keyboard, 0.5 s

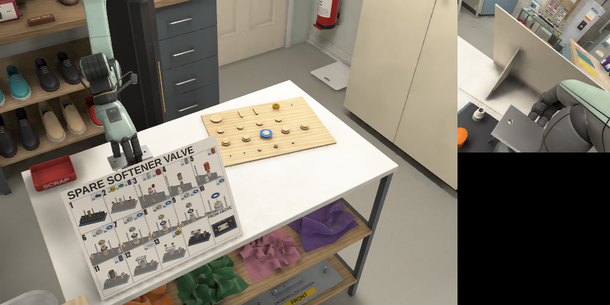R -295 868 980, 0 100 0, 46 0 -89, 52, tips 19 21 149, 31 92 150, 8 92 150, -13 49 73. Base. Camera 1042, -1 66 75, 100 1 0

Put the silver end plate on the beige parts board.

> d67 r4 w78 e2 x15 ring 0 1 -3
